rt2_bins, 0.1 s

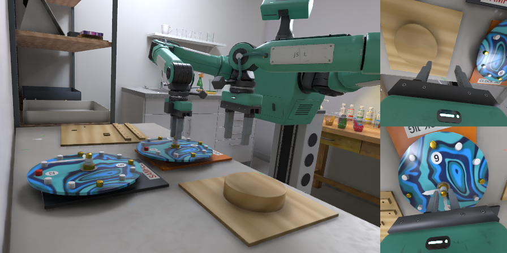R 542 15 82, 0 0 -100, -5 100 0, 25. L 496 273 135, 0 0 -100, 0 -100 0, 60. Base. Camera 962 800 292, -51 -84 -19, -86 50 8

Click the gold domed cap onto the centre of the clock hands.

0 128 128 131 128 128 128 198 128 128 128 128 128 128 115 128 128 128
